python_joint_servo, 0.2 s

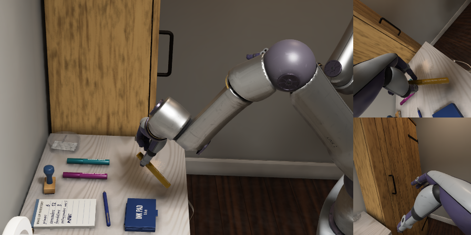R joints -52 26 141 62 -76 14, 435 -46 237, 75 38 -54, 64 -63 45, 106, tips 16 -12 136, 28 115 137, 5 116 138, -18 116 134. L joints 25 23 118 -107 -25 23, 541 338 100, 33 8 -94, -56 82 -13, 0, tips 15 -37 137, 24 -64 138, 6 -33 84, -11 -29 75. Camera -150 1278 843, 48 -74 -47, -82 -57 6
right.servo_j([-0.906, 0.445, 2.457, 1.073, -1.326, 0.244])
right.gripper.move(0.106)
right.move_thumb(0.016, -0.012, 0.136)
right.move_index(0.028, 0.115, 0.137)
right.move_middle(0.005, 0.116, 0.138)
right.move_ring(-0.018, 0.116, 0.134)
left.servo_j([0.440, 0.396, 2.063, -1.875, -0.444, 0.409])
left.gripper.move(0.000)
left.move_thumb(0.015, -0.037, 0.137)
left.move_index(0.024, -0.064, 0.138)
left.move_middle(0.006, -0.033, 0.084)
left.move_ring(-0.011, -0.029, 0.075)

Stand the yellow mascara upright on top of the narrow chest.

left.servo_j([0.345, 0.370, 2.164, -1.478, -0.399, 0.002])
left.move_thumb(0.016, -0.043, 0.136)
left.move_index(0.023, -0.058, 0.137)
left.move_middle(0.005, -0.033, 0.086)
left.move_ring(-0.011, -0.029, 0.076)
